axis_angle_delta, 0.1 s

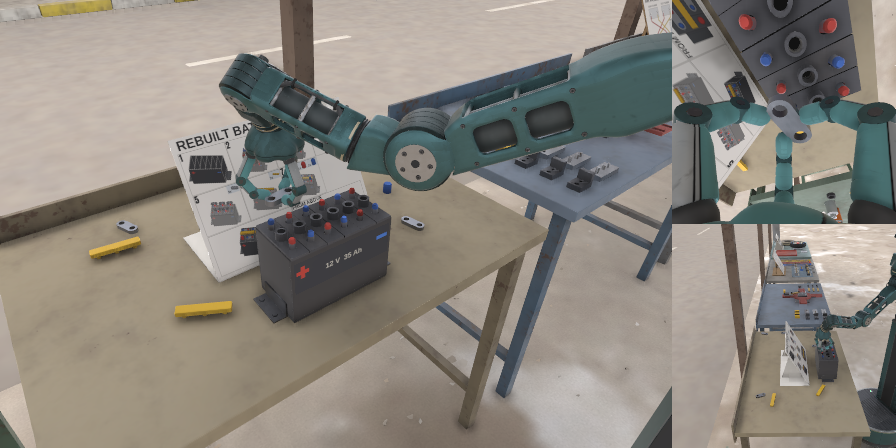R 641 -9 211, 0 1 -100, -14 99 1, 30, tips 0 -24 135, 22 13 136, -18 10 136. Base. Camera 218 593 664, 37 -73 -57, -89 -46 1

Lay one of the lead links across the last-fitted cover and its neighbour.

position: 0.3 0.1 -1.2; rotation: -0.02 -0.13 -0.99 4.3; gripper: 1.5; thumb: 0.0 0.3 -0.2; index: -0.9 -0.9 -0.6; middle: 0.5 0.2 -0.2
base: 0.0 0.0 0.0
